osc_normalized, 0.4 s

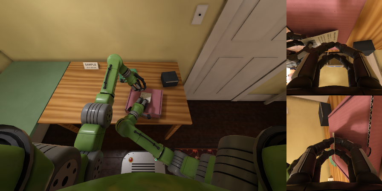R 462 -8 106, 82 -39 -43, -42 11 -90, 0, tips 19 -5 146, 18 6 146, -18 5 146, -18 -5 145. L 551 6 137, -9 -59 -80, 99 -16 0, 0, tips 18 8 146, 18 -5 146, -18 -7 146, -18 6 146. Base. Head 0 57. Camera 103 1 739, 54 0 -84, 0 -100 0

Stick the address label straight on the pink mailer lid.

[-0.008, 0.000, -0.025, 0.011, 0.061, 0.001, 1.00, 0.000, 0.000, 0.000, 0.000, 0.000, 0.000, 0.000, 0.000, 0.000, 0.000, 0.000, 0.000, -0.025, -0.045, -0.023, -0.023, 0.013, -0.001, 1.00, 0.000, 0.000, 0.000, 0.000, 0.000, 0.000, 0.000, 0.000, 0.000, 0.000, 0.000, 0.000, 0.000, 0.000, 0.000, 0.000, 0.000]
